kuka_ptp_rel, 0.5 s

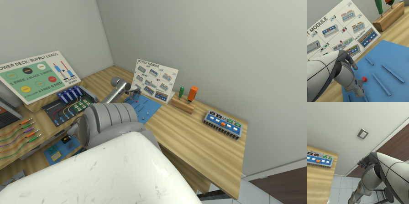R joints 94 49 -59 108 -108 96 -104, 560 -46 405, 0 0 -100, 100 0 0, 104, tips 9 -10 133, 25 112 135, 7 113 135, -11 113 131. L joints -31 37 46 110 57 -69 -10, 255 728 59, 2 0 -100, -95 -31 -2, 22, tips 15 -24 122, 17 -77 123, 7 -47 80, -11 -44 71. Torso joints 758. Base. Head 63 45. Camera 90 75 660, 32 63 -70, 89 -46 0

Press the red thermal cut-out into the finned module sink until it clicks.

L: PTP_REL {A1 0.25, A2 -0.62, A3 -0.72, A4 -1.00, A5 -0.64, A6 1.10, A7 -0.82}
L: GRIP(22.5)
